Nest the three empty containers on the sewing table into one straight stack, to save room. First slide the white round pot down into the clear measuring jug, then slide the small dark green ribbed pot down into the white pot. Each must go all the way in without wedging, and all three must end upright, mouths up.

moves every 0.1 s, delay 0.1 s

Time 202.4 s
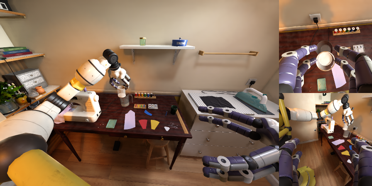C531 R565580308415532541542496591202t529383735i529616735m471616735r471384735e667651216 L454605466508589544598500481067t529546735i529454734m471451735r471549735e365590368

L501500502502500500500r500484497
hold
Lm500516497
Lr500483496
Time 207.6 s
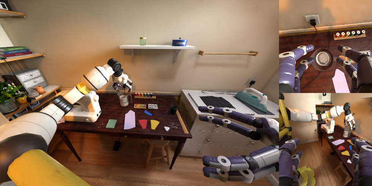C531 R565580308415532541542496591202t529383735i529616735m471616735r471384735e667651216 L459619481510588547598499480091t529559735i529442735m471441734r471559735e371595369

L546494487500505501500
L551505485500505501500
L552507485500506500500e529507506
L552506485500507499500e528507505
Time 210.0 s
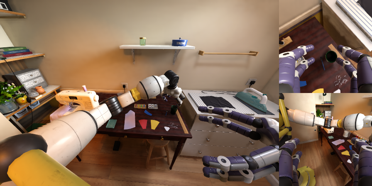C531 R565580308415532541542496591202t529383735i529616735m471616735r471384735e667651216 L588639444532588536574501433092t529559735i529441734m471441734r471559735e457597368

L517511496
L508506498
L502502500501500499500
L499501500
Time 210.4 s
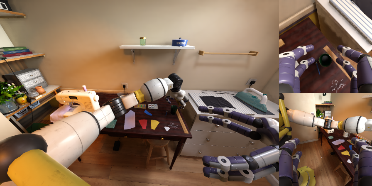C531 R565580308415532541542496591202t529383735i529616735m471616735r471384735e667651216 L593642443534587537573500432092t529559735i529441734m471441734r471559735e460598367

hold
hold
hold
L500509500t500495500i500505500m500505500r500495500
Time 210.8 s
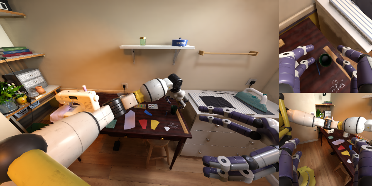C531 R565580308415532541542496591202t529383735i529616735m471616735r471384735e667651216 L593643443534587537573500432092t529559735i529441734m471441734r471559735e459598367

L500518500500501500500
L500520500t500495500i500505500m500505500r500495500
L500515501i500503500m500503500r500497500
L500508500t500493499i500510499m500510499r500490499
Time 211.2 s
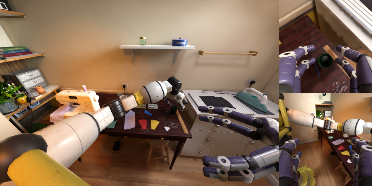C531 R565580308415532541542496591202t529383735i529616735m471616735r471384735e667651216 L593650443534587536572500431081t529553735i529446735m471446735r471553735e459602366

Lt500497499i500504499m500504499r500496499
Lt500501500i500499500m500499500r500501500
hold
Lt500495501i500505501m500505501r500494501
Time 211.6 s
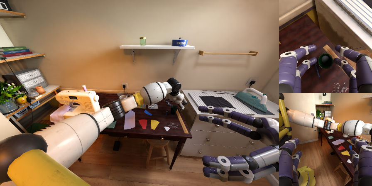C531 R565580308415532541542496591202t529383735i529616735m471616735r471384735e667651216 L593651443534587536572500431076t529551734i529450734m471449734r471550734e459602366

Lt500488500i500511500m500511500r500488500
Lt500488500i500511500m500512500
Lt500495499i500507499m500507499r500493499
Lt500490497i500516496m500517496r500483496
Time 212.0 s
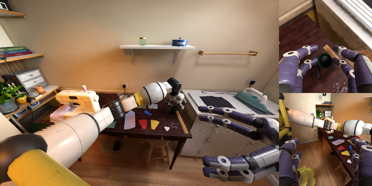C531 R565580308415532541542496591202t529383735i529616735m471616735r471384735e667651216 L593651443534587536572500431054t529540734i529460734m471457735r471542735e459602366

Lt500486495i500522493m500525492r500475492
Lt500490497i500516495m500521494r500478493
Lt500507503i500489504m500503500r500498500
Lt500511504m500503501r500498500
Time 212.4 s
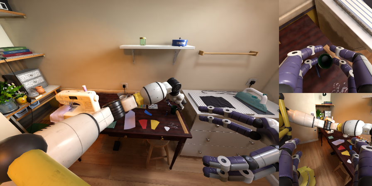C531 R565580308415532541542496591202t529383735i529616735m471616735r471384735e667651216 L593651443534587536572500431029t529530732i529476730m471458734r471541734e459602366

Lm500504500r500497500
Lm500506500r500495500
hold
Lm500507499r500493499
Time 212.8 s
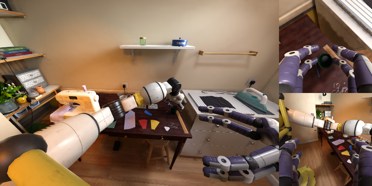C531 R565580308415532541542496591202t529383735i529616735m471616735r471384735e667651216 L593650443534587536572500431051t529538734i529462735m471458735r471543736e459602366

L500499500
L499492500m500507498r500492498
L497482500500499500500m500508498r500491498
L493470501500497500500r500490498e498490503
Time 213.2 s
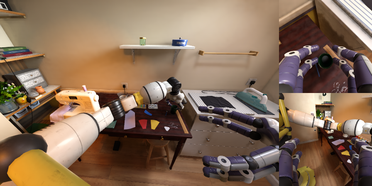C531 R565580308415532541542496591202t529383735i529616735m471616735r471384735e667651216 L593648443534586537573500431051t529538734i529462735m471459735r471542736e458602366

L489462501500497500500m500509498e496487505
L481459500499496500500r500489497e490484508
L472459499499495500500m500510498e482485510
L462465499499495501500r500488497e474491510
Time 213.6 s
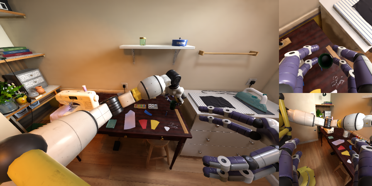C531 R565580308415532541542496591202t529383735i529616735m471616735r471384735e667652216 L586632443533586539576500436051t529538734i529462735m471458735r471542735e455597369

L454472498499495501500m500511497r500488497
L451481497499495501500r500487497
L448485497498494501500m500512497
L448487496498494502500e464502506
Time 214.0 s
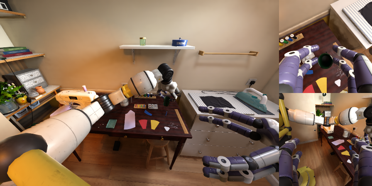C531 R565580308415532541542496590202t529383735i529616735m471616735r471384735e667652216 L564620441530585543582499443051t529538734i529462735m471459735r471542735e435596374

L448487497498495502500m500513497r500486496e465501505
L447488498498495502500r500485496e464500504
L446488500498494502500m500514496e464498503
L447490502497494502500r500485496e467497502
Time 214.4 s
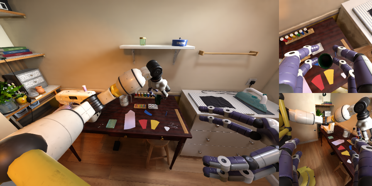C531 R565580308415532541542496590202t529383735i529616735m471616735r471384735e667652216 L541614440527585545586499450051t529538734i529462735m471459735r471541735e418598376

L446491504497494502500m500515496r500484496e465499500
L446492506498494502500
L446493508499494502500m500516496r500483496
L447494510498494501500
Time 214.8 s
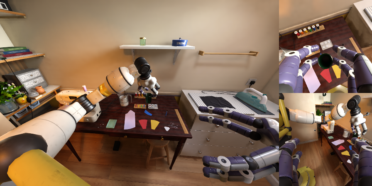C531 R565580308415532541543496590202t529383735i529616735m471616735r471384735e667652216 L518611442523586547590500457051t529538734i529462735m471459735r471541735e400598375

L446495512498494501500r500482495
L446496515498494502500m500517495e467498495
L448497516499494501500e470499494
L450499518499494501500m500518495r500481495
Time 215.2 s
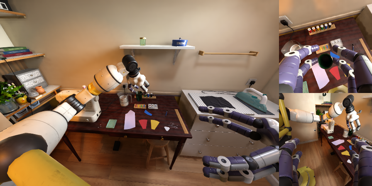C531 R565580308415532541543496590202t529383735i529616735m471616735r471384735e667652216 L495609448519586547593499464051t529538734i529462735m471459735r471541735e385598372

L448499520499494501500m500518495
L449500521499494501500m500519495
L451501521500494501500r500480495
L452500520500494501500m500520495e476498492
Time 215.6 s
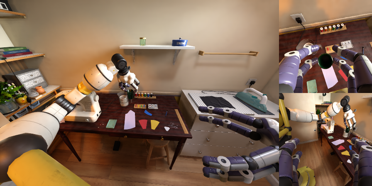C531 R565580308415532541543496590202t529383735i529616735m471616735r471384735e667652216 L473609456515587548596499472051t529538734i529462735m471459735r471541735e371596368

L452499520500494501500r500479494
L459500518500495501500
L467500515501496501500m500521495r500478494
L476499510501497501500
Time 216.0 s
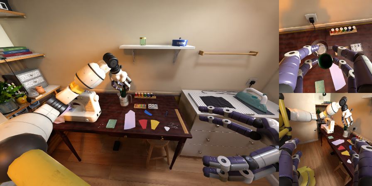C531 R565580308415532541542496590202t529383735i529616735m471616735r471384735e667651216 L455609464511587548598499479051t529538734i529462735m471459735r471541735e362595365

L484499506
L492500503500498501500m500522494r500477494
hold
Lm500523494
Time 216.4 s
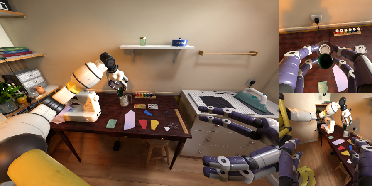C531 R565580308415532541542496590202t529383735i529616735m471616735r471384735e667651216 L450609466510587548598499481051t529538734i529462735m471459735r471541735e360594364

L500499500501500500500r500476493
Lm500524494
hold
Lr500475493
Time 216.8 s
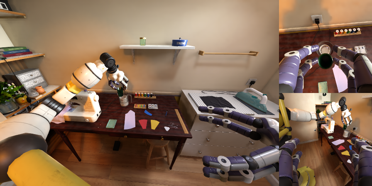C531 R565580308415532541542496591202t529383735i529616735m471616735r471384735e667651216 L450609466510586549598500481051t529538734i529462735m471459735r471541735e359594364

Lm500525493
L500501501
L501502507m500526493r500474493
L503504515
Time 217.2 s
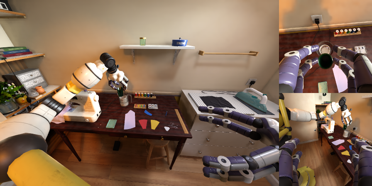C531 R565580308415532541542496591202t529383735i529616735m471616735r471384735e667651216 L450609467510587549598500481051t529538734i529462735m471459735r471541735e360594364

L504506525r500473492
L505508531m500527492
L504514529
L503520523501500501500r500472492
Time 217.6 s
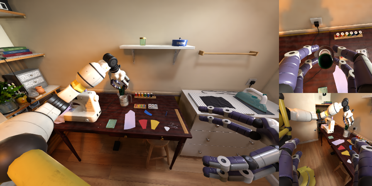C531 R565580308415532541542496591202t529383735i529616735m471616735r471384735e667651216 L452613479510587548598499481051t529538734i529462735m471459735r471541735e367593368

L502525514m500528492
L501527506e498516495
L500528501r500471491
L499527500m500529491
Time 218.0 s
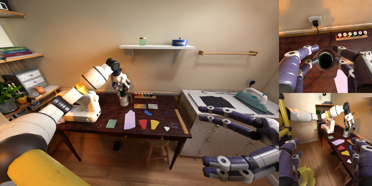C531 R565580308415532541542496591202t529383735i529616735m471616735r471384735e667651216 L453625483509587548598500481051t529538734i529462735m471459735r471541735e368599367

L499522500
L500515500
L500507499m500530491r500470491
hold
